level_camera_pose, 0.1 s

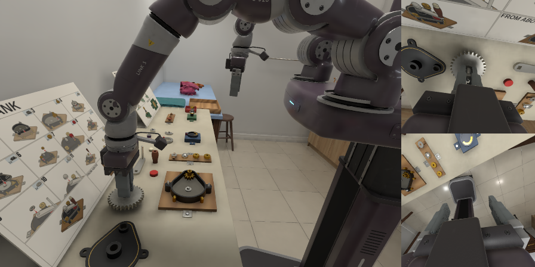R 143 136 781, 0 100 0, 24 0 97, 94. L -167 341 416, -1 100 0, 2 0 100, 13. Base. Camera 387, 3 38 92, 100 -7 0
R536534445500600500524500597094 L458585354499600500502500600013 B500500500

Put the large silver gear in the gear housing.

L463576356500600500502500600000
